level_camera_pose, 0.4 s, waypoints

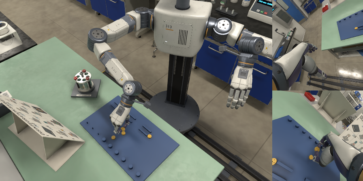R -120 931 590, -4 100 -6, -63 -7 -77, 7, tips 18 31 107, 18 61 108, 7 44 64, -10 42 57, -22 42 51. L 374 750 635, 0 100 0, 37 0 93, 96, tips 15 12 123, 21 -105 124, 4 -107 125, -13 -106 122, -28 -105 102. Base. Camera 1008, -4 74 67, 100 6 0
R470733397496600494437493423007t500500500i500500500m500500500r500500500l500500500 L593688409500600500537500593096t500500500i500500500m500500500r500500500l500500500 B500500500

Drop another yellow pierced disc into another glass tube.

R453724423495600497416494446000t500504498i501493496m500501499r500500499 Lm500499500r500501500
